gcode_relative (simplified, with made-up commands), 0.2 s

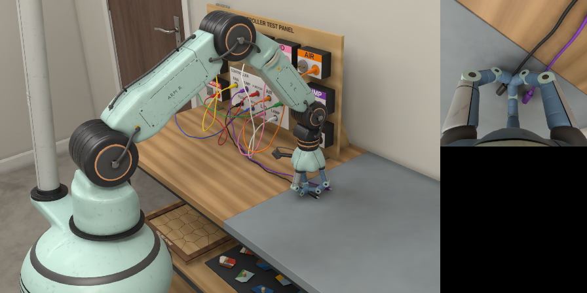R 539 -62 -1, 0 1 -100, 100 4 0, 0, tips 0 -10 130, 0 0 130, -9 4 130. Base. Camera -422 -962 828, 53 72 -45, 78 -62 -7

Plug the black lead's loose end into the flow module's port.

M100 (thumb) 0.0 1.2 -0.1
M100 (index) -1.0 -0.8 -0.3
M100 (middle) 1.1 -0.8 0.0
